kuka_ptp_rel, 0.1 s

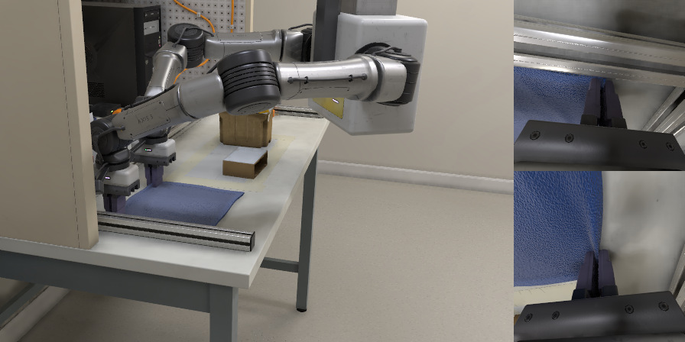R joints 92 9 -112 83 -84 69 -167, 537 16 15, 0 0 -100, 86 -51 0, 4. L joints 96 23 -122 70 107 -64 100, 637 185 15, 0 0 -100, 86 -52 0, 4. Torso joints 301. Base. Camera 650 1328 521, -26 -90 -34, -96 26 3

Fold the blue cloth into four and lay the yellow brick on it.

R: PTP_REL {A1 -0.03, A2 -0.08, A3 0.01, A4 -0.06, A5 0.00, A6 0.01, A7 0.03}
R: GRIP(0.4)
L: GRIP(0.3)
